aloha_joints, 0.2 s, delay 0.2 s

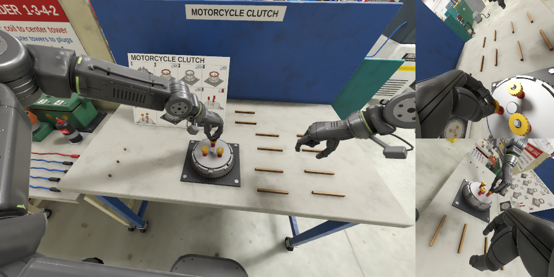R joints 110 79 -107 118 116 -59 -37, 425 -251 152, 0 0 -100, 34 94 1, 27, tips 13 12 105, 12 66 105, 5 37 62, -8 34 55, -18 33 50. L joints 116 32 -125 109 95 -28 16, 494 27 109, 0 0 -100, -52 86 0, 2, tips 13 -32 105, 20 -46 105, 5 -46 105, -9 -34 55, -18 -33 50. Torso joints 691. Base. Camera 131 7 509, 66 7 -75, 10 -99 0
[2.028, 0.551, -2.190, 1.906, 1.660, -0.481, 0.278, 0.02, 0.013, -0.032, 0.105, 0.020, -0.046, 0.105, 0.005, -0.046, 0.105, -0.009, -0.034, 0.055, -0.018, -0.033, 0.050, 1.927, 1.372, -1.872, 2.058, 2.025, -1.034, -0.649, 0.33, 0.013, 0.012, 0.105, 0.012, 0.066, 0.105, 0.005, 0.037, 0.062, -0.008, 0.034, 0.055, -0.018, 0.033, 0.050, 0.691, 0.000, 0.000, 0.000]

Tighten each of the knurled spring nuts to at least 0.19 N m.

[2.004, 0.543, -2.204, 1.895, 1.634, -0.465, 0.292, 0.04, 0.013, -0.031, 0.105, 0.020, -0.047, 0.106, 0.005, -0.047, 0.105, -0.009, -0.034, 0.055, -0.018, -0.033, 0.050, 1.925, 1.365, -1.873, 2.050, 2.027, -1.033, -0.651, 0.33, 0.012, 0.012, 0.105, 0.012, 0.066, 0.105, 0.004, 0.037, 0.062, -0.008, 0.034, 0.055, -0.018, 0.032, 0.050, 0.690, 0.000, 0.000, 0.000]
